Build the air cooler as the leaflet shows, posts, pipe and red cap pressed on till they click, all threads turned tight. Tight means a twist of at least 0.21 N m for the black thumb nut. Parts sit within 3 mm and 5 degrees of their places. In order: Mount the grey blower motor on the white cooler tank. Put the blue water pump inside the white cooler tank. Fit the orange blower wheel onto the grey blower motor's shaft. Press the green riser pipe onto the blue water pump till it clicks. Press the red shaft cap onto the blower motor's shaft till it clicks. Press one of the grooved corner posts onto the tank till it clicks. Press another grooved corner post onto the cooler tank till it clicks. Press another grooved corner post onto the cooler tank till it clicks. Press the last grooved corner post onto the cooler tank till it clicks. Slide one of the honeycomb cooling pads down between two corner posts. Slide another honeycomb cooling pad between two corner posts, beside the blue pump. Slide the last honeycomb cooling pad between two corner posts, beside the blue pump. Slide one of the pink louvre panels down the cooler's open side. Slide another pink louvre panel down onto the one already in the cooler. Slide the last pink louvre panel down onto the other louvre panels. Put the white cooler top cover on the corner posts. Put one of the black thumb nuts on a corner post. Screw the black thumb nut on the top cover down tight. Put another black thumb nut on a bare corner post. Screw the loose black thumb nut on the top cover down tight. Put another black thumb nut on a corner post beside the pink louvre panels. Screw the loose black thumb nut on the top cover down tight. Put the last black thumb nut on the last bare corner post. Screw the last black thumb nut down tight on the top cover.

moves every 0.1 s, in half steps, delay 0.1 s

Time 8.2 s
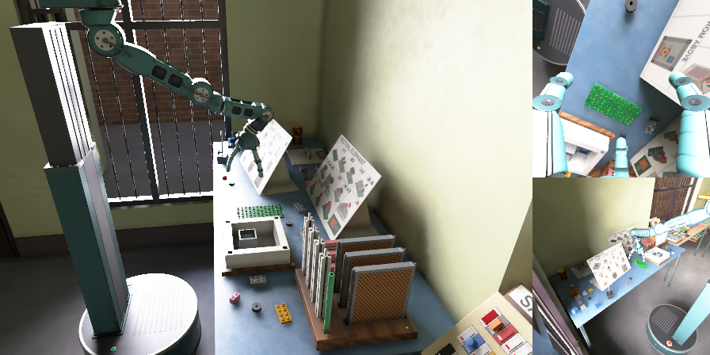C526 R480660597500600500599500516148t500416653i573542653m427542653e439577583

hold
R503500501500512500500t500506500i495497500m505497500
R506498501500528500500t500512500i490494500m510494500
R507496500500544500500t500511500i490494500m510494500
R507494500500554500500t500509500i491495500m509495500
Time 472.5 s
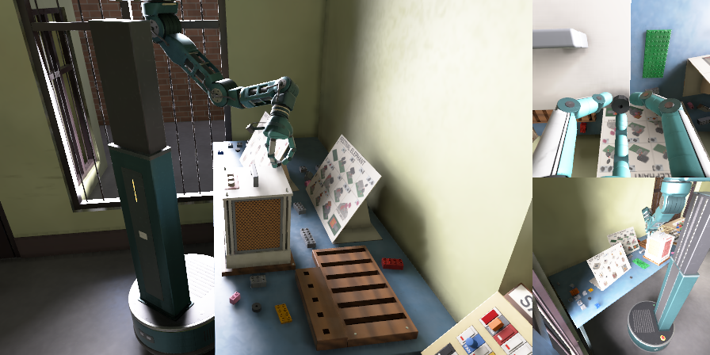C526 R509625536499600500524500597032t500475652i521512652m480512652e458581586

R497500499500400500500
R499500498499400498500
R500500500500400500500
R498500501500406500500
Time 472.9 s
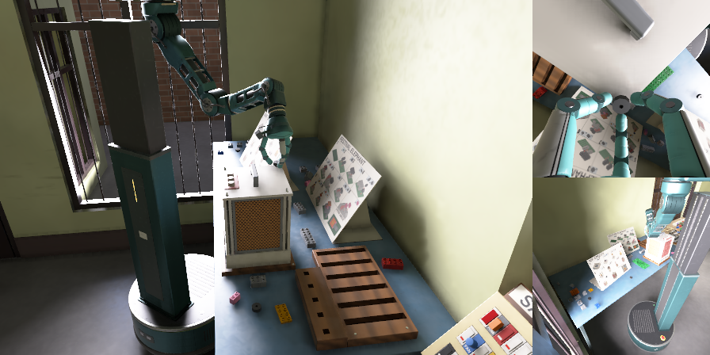C526 R509625536499600500454500589034t500475652i521512652m478513652e450589587

R499500498500438500500
R499500498
hold
hold
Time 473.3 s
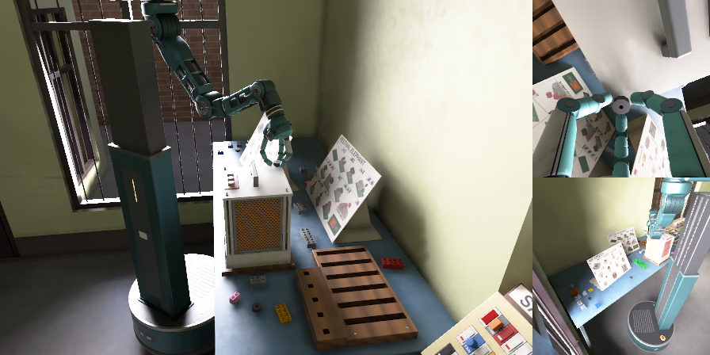C526 R509625535499600500432500573034t500475652i521512652m478513652e448590586

hold
hold
R498500501
R499500503
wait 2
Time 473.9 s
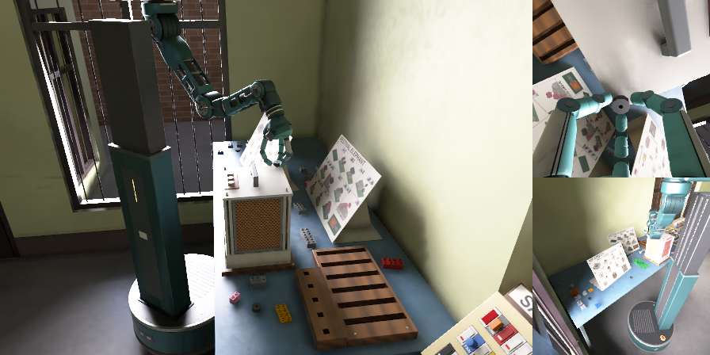C526 R509625536499600500432500573034t500475652i521512652m478513652e448590586

hold
Rt500504500i496498500m503498500
R499500498500502500500
R499500498500504500500t500504500
R500500500500512500500t500499500i498499500m503498500
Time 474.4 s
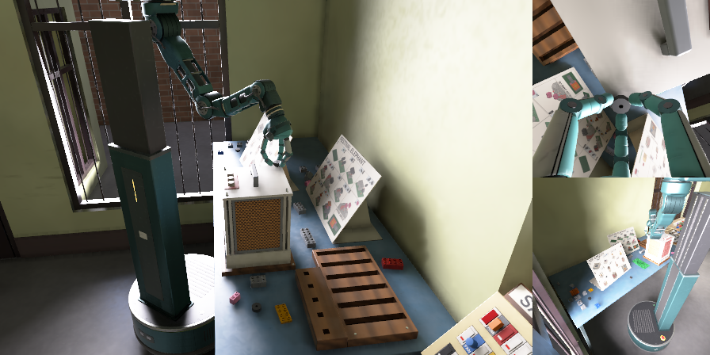C526 R509626536499600500433500574027t500478652i518511652m481511652e448590586

R498500501500544500500t500504498i495497498m504498498
R498500501500578500500t500507497i491495496m508496496
R501500502500598500500i493496496m506497497
R503498501500602500500t500507498i493496497m507496497
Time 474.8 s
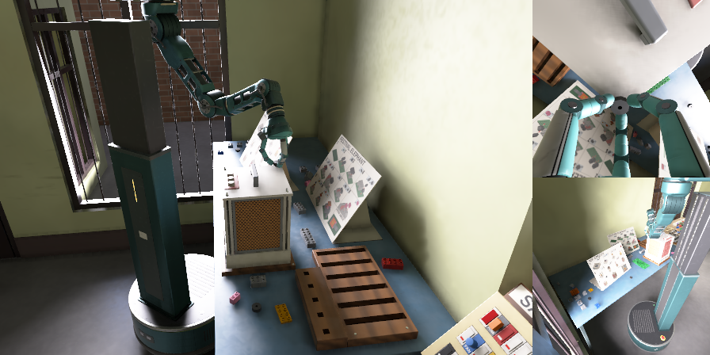C526 R509626536500600501474499596023t500479652i516509651m483510651e452588587

R503498501500600500500t500508497i492495496m508495496
R502498499498600501500t500509496i490494495m510494495
R502498499498600501500t500510496i488493494m511493495
R502498499500602500500t500511495i487493493m513493493
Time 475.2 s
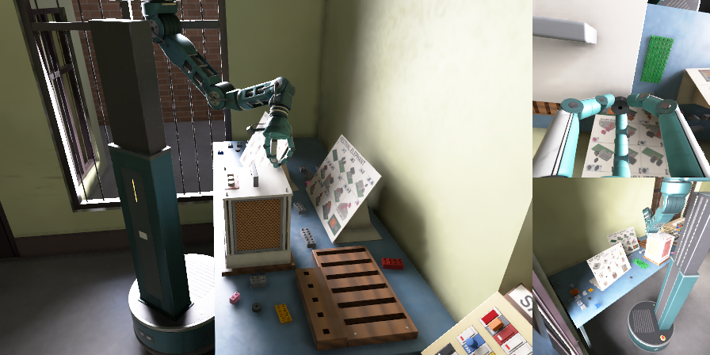C526 R509626536500600500543500590022t500480652i516509651m483510651e461578585

R502498499499602498500
R499498498500594500500
R497496499500560500500
R497496499500524500500
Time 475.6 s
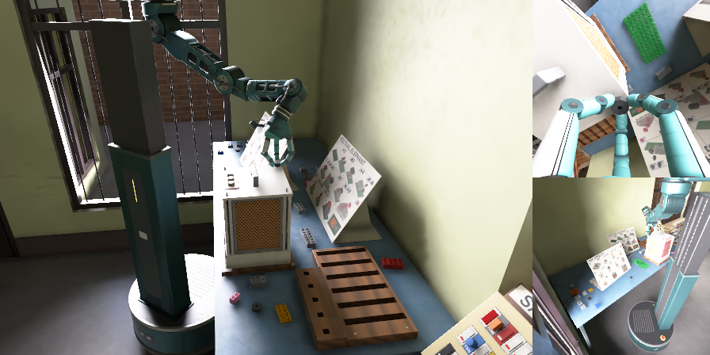C526 R509626536500600500587500549021t500480652i516509651m484509651e468564579

hold
hold
R497498499500498500500t500507497i492496496m507496496
Rt500502499i497499499m503498499
